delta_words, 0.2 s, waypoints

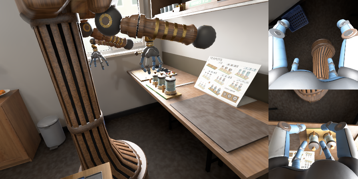R 97 312 1070, 0 100 -1, 41 0 91, 79, tips 0 -49 178, 49 0 178, 0 50 179, -50 0 179. L -446 361 1602, 0 100 0, 81 0 59, 195, tips 0 110 179, 110 0 179, 0 -110 179, -110 0 179. Base. Camera 570, -5 39 92, 99 12 0

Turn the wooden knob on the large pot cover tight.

done
